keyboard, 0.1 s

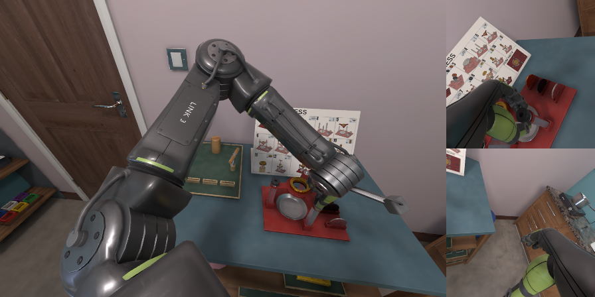R 496 323 -61, 0 100 0, 77 0 63, 96, tips 15 -12 123, 21 106 124, 4 106 125, -13 107 122, -28 104 102. L 277 423 288, -1 100 0, -61 0 -79, 19, tips 16 -30 124, 24 -64 125, 7 -64 125, -10 -41 58, -21 -40 53. Base. Head 51 38. Camera 574, 0 62 79, 100 0 0

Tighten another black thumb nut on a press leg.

L> w1 e11 x15 thumb -1 0 0 ring 0 -1 -1
